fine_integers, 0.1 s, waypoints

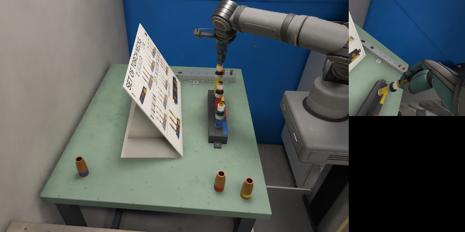R 423 -86 190, 0 0 -100, -23 -97 0, 1, tips 12 33 104, 20 46 105, 5 47 105. Base. Camera 506 747 627, 7 -76 -64, -100 -9 0
42277,-8608,18974,31188,-3640,79,83,1225,3325,10386,2048,4639,10499,464,4698,10491,0,0,0

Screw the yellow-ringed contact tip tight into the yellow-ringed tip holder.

42257,-8606,19019,29986,-9257,76,0,1401,4167,10098,1923,4203,10339,547,4365,10357,-86,-6,0
